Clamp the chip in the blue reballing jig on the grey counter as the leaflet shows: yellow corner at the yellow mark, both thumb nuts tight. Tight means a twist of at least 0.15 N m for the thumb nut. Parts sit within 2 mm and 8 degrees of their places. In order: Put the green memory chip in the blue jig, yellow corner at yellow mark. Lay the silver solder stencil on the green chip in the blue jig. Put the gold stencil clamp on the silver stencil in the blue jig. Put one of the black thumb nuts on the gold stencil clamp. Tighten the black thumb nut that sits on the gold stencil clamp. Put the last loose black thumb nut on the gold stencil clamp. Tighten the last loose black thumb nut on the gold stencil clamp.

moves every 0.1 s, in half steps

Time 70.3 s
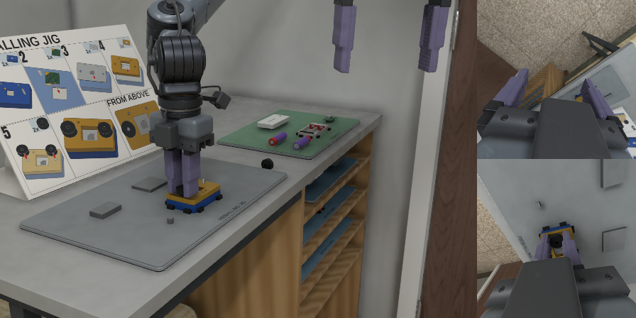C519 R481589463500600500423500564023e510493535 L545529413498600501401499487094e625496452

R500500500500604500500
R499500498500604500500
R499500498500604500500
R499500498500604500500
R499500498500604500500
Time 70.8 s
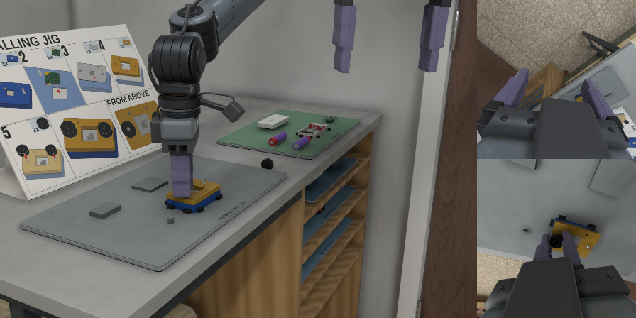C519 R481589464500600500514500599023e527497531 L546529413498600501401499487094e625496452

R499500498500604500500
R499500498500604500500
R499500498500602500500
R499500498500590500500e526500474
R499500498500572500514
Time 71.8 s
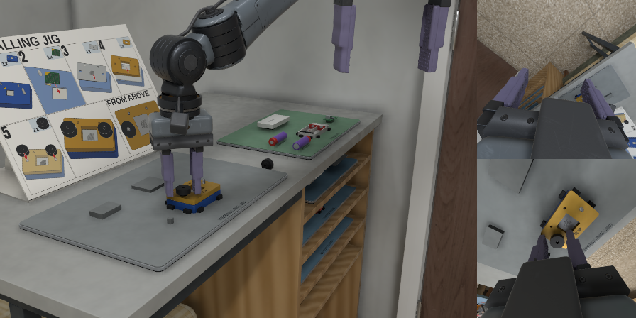C519 R481589464500600500596500526031e539497521 L545529413498600501401498487094e625496452

hold
hold
R500500500
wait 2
R500500500500482500500
R500500500500460500500
R500500500500432500500
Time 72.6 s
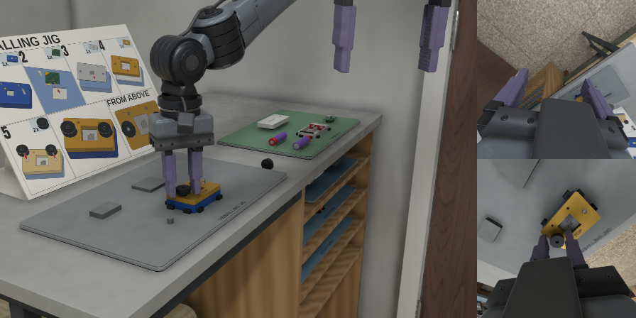C519 R481589463500600500591500541031e538497523 L545529413498600501401498487094e625496452

R500500500500410500500
R499500503500400500500
R499500503499398498500e458498531
R500500500499398498500
R499500498500400500500
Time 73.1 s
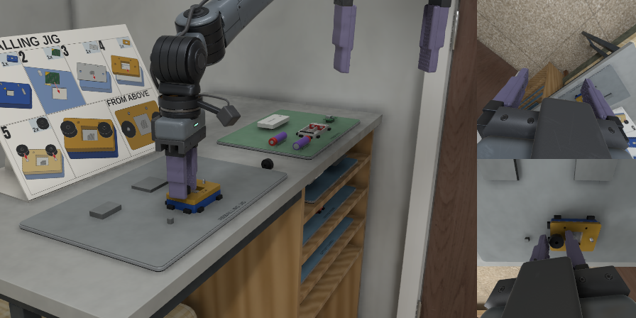C519 R481589464500600500521500598031e527497531 L545529413498600501401498487094e625496452

R501500497499400498500
R500500500499398498500
R497498499500398500500
R500500500500398500500
R500500500499400498500
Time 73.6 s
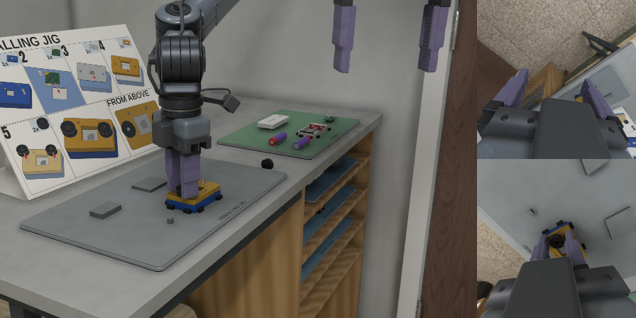C519 R481589463499600500430499572031e512494535 L545529413498600501401498487094e625496452

R500500500501400497500e429480500
R500500500502398499500
R497500499500398500500
R500500500499400498500
R500498500500400500500
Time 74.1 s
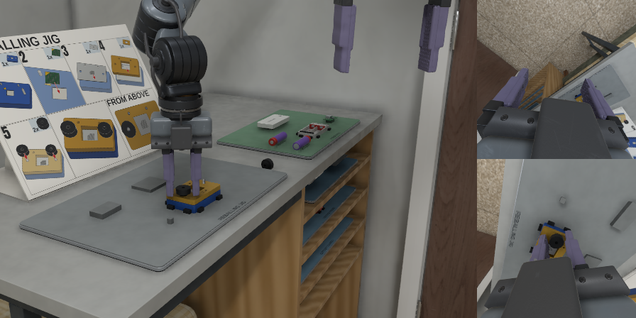C519 R481589463500600500402500482031e494488534 L545529413498600501401498487094e625496452

R500498500500398500500
R500500500502398499500
R500500500502400499500
R501500497500400500500
R500500500499398498500
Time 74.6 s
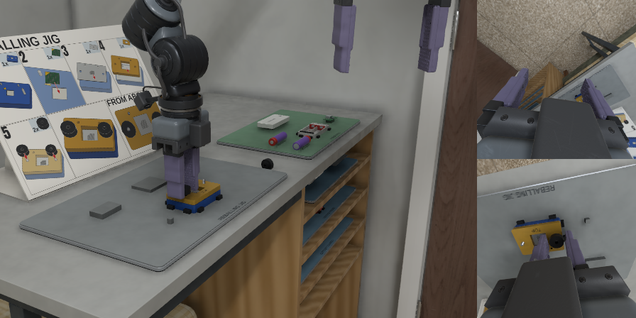C519 R481589463499600500461500408031e481481530 L545529413498600501401498487094e625496452

R500500500499398498500
R500500500500398500500
R502500499500398500500
R499498498500398500500
R500498500500398500500
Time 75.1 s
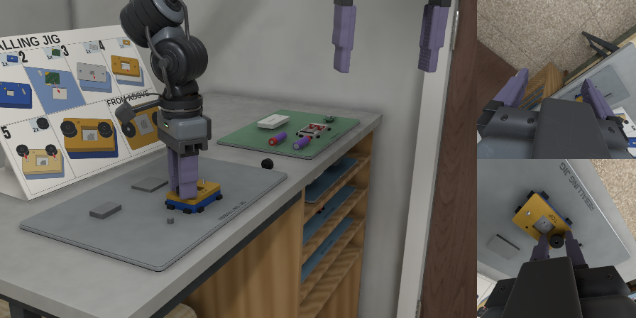C519 R481589463500600500555500417031e473474524 L545529413498600501401499487094e625496452

R500500500500398500500
R500500500500402500500
R500500500500412500500
R500500500500428500493
R500500500500458500500
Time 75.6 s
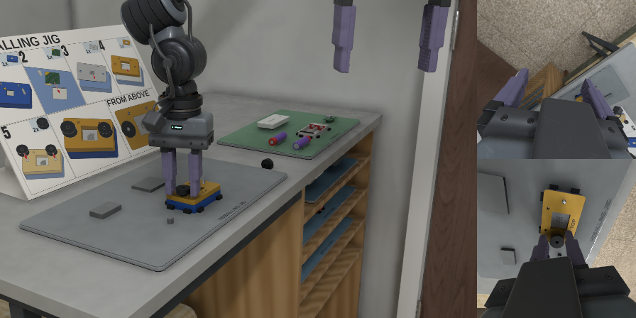C519 R481589463500600500599500488031e468469519 L545529413498600501401498487094e625496452

R500500500500486500493
hold
R500500500500500500493
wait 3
R500500500500500500493
hold
hold
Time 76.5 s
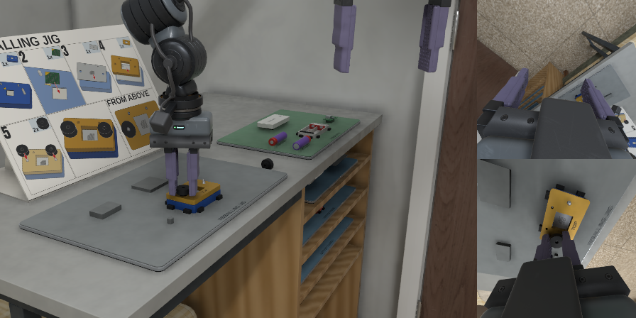C519 R481589463500600500600500495021e467469519 L545529413498600501401499487094e625496452

R500500500500518500500
R500500500500542500500
R500500500500568500500
R500500500500590500500
R500500500500602500500
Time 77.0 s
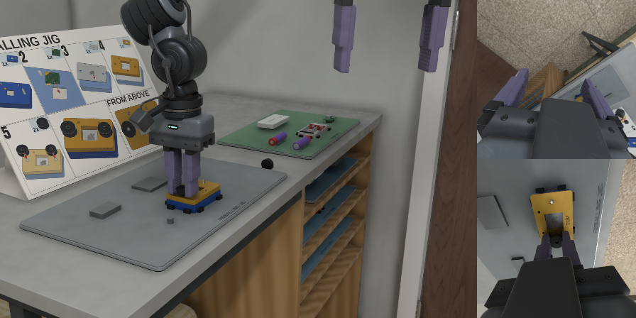C519 R481589463500600500585500448021e470472522 L545529413498600501401499487094e625496452

R500500500500604500500
R499500498500604500500e528524522
R499500498500604500500
R500500500500604500500
R500500500498602501500
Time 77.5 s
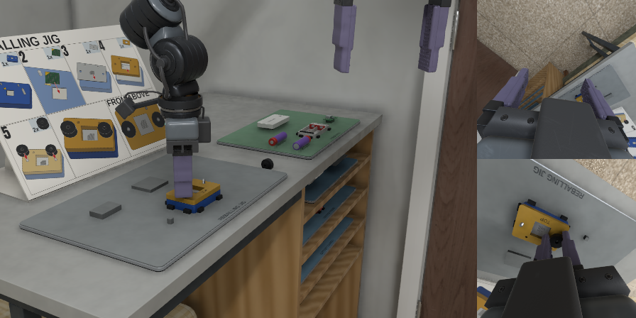C519 R481589463500600500502500400021e477478528 L545529413498600501401499487094e625496452

R500500500500602500500
R500500500500604500500
R500500500500604500500
R500500500500602500500
R499500498500604500500
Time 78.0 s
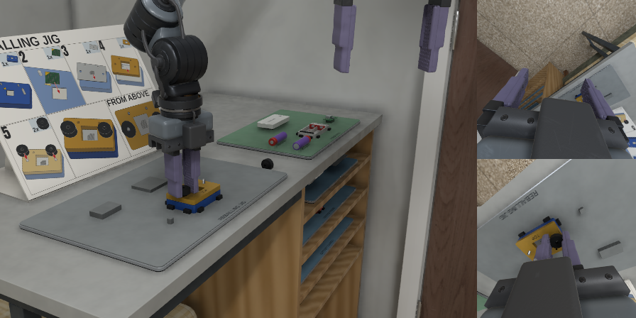C519 R481589463500600500417500444021e487484532 L545529413498600501401499487094e625496452

R499500498500604500500
R499500498500602500500e561528514
R499500498498602501500
R499500498498604501500
R499500498500602500500
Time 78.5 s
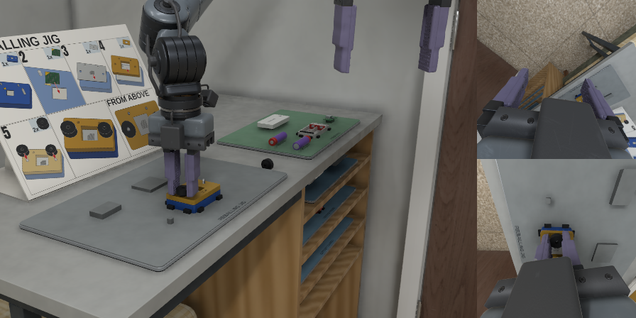C519 R481589463500600500408500539021e504492535 L546529413498600501401499487094e625496452

R499500498500602500500
R499500498500602500500
R499500498500604500500
R499500498500604500500
R499500498500602500500
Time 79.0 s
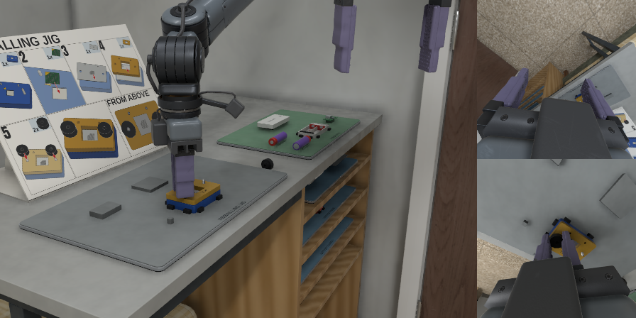C519 R481589463500600500483500599021e522496532 L546529413498600501401499487094e625496452

R500500500498602501500
R500500500498604501500
R500500500500600500500
R500500500500576500500
R500500500500552500500e512500490
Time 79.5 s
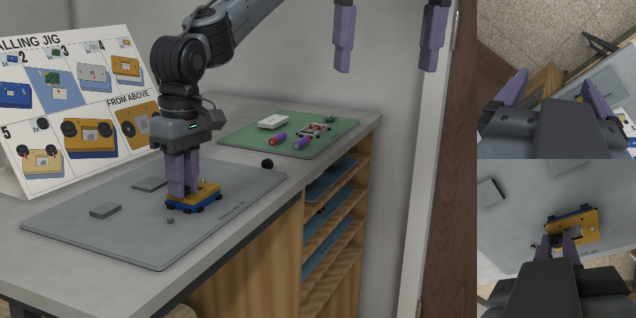C519 R481589464500600500566500575022e534497527 L545529413498600501401499487094e625496452

R500500500500528500500
hold
hold
R500500500501502502514
R500500500501502502511
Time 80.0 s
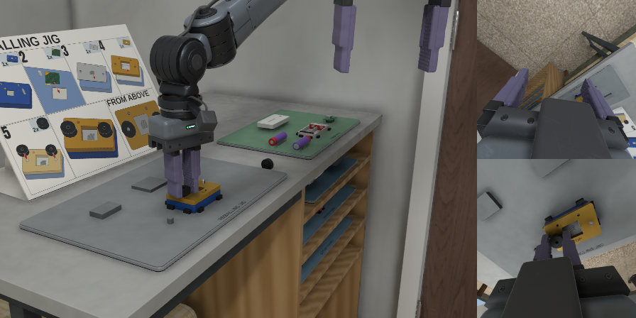C519 R481589464500600500575500567022e534497527 L545529413498600501401499487094e625496452

R500500500500500500500
hold
hold
hold
hold
hold
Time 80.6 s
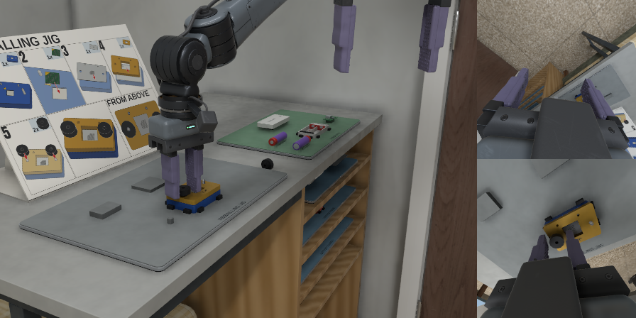C519 R481589464500600500575500567033e534497527 L545529413498600501401498487094e625496452

R500492500
R500482500
R502468503500494500500
R504462507498482501500
R512470516496456505500
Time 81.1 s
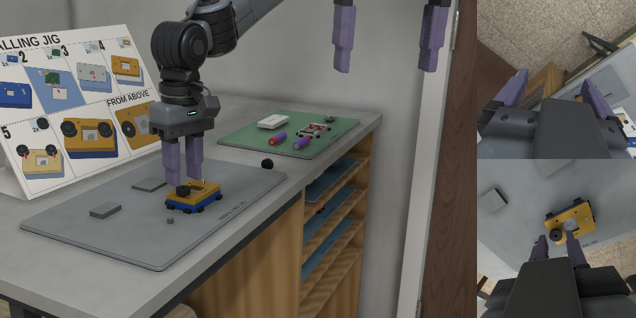C519 R481583464500600499570501571033e536497530 L545529413498600501401498487094e625496452

R518484524494432509500
R521496534493416511500
R524500534492408514500
R524500534494406516500e457472593
R527500535496406517500e434464594
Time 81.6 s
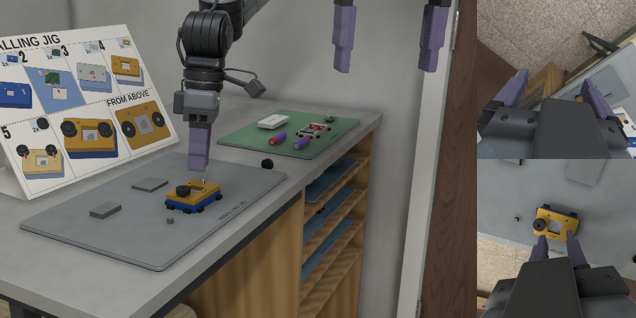C519 R487580472491599490498510599033e532492551 L546529413498600501401499487094e625496452

R524500534498406520500e418456588
R526500533498406523500
R527500535501408523500
R525502536503408527500
R524502534505410530500
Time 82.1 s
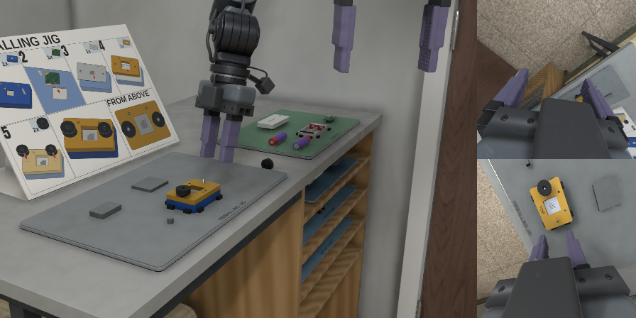C519 R494580482483596478419499559033e507478570 L545529413498600501401498487094e625496452

R525500536506410532500
R527502535507410533500
R524504534508410535500
R524506534510412539500
R524506534511414540500
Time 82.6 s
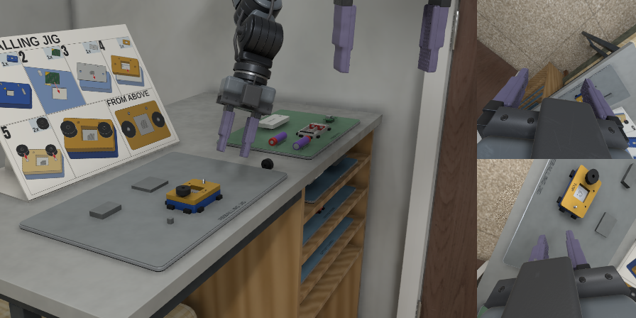C519 R501581492475591467408467477033e492469571 L545529413498600501401498487094e625496452

R527508535512414542500
R526508533515416545500
R526508533516416547500
R526508533518418548500
R524508534521420551500
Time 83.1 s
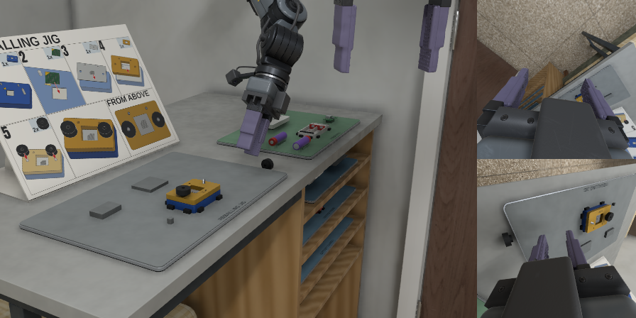C519 R508583502468585457473449418033e492471569 L545529413498600501401499487094e625496452

R526508533520420554500
R527508535521422555500
R525508536524426556500
R526508533525428555500
R524508530524434553500
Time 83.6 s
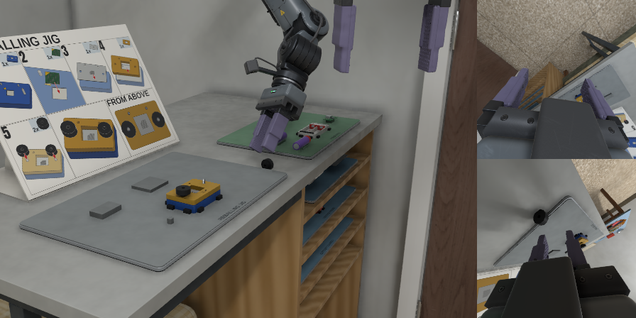C519 R516585511461576448558476422033e499476567 L545529413498600501401499487094e625496452

R518506524518450543500
R512502516511466529500
R505500508507482515500
R499500503
hold
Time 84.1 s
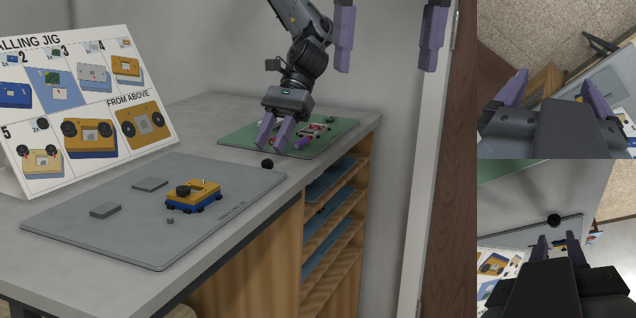C519 R518586515459572444580500441033e503479567 L545529413498600501401498487094e625496452

hold
R500518500500502500500
R500534500500504500500
R503536498
R500530500
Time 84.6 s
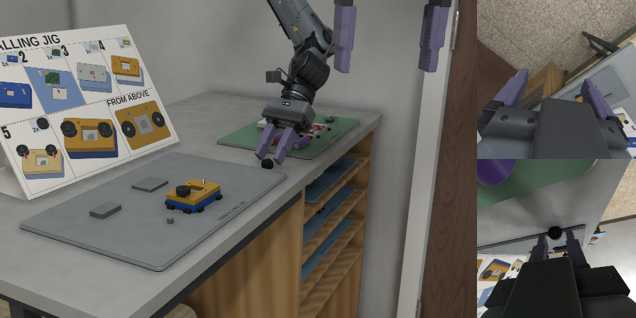C519 R519593515458572445579500439033e508482565 L546529413498600501401499487094e625496452

R498520501
R500512500
hold
hold
R501500502500500500495
hold
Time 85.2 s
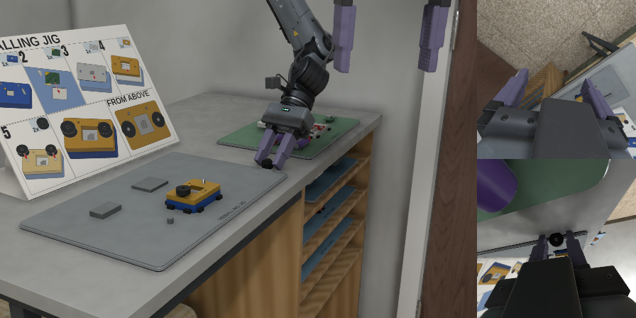C519 R518595515458572445579500439033e510483563 L545529413498600501401498487094e625496452

hold
R500500500500500500495
hold
R500500500500500500495
hold
